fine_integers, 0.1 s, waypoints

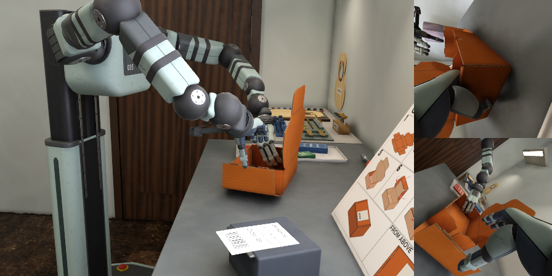R 528 -170 129, 14 39 -91, 6 91 40, 81, tips 12 -9 104, 18 85 105, 4 88 105, -11 89 102. L 538 96 20, 49 1 -87, -4 100 -1, 3, tips 12 -31 102, 20 -46 103, 4 -48 103, -10 -50 101. Base. Camera 737 -1059 390, -33 91 -25, 94 34 1
52795,-16982,12870,1339,29501,6157,8060,1220,-910,10353,1772,8549,10542,372,8798,10543,-1090,8874,10214,53803,9598,1988,-540,26339,30,330,1151,-3137,10200,1995,-4638,10316,365,-4815,10321,-993,-4986,10135,0,0,0

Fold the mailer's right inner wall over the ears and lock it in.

52935,-16440,6200,1419,28429,9832,8060,1237,-952,10340,1777,8845,10436,373,8948,10541,-1087,8987,10208,53581,9789,565,-528,26599,219,53,1744,-5947,8653,1691,-3292,9676,391,-4118,10058,-961,-4769,10005,-7,-24,0
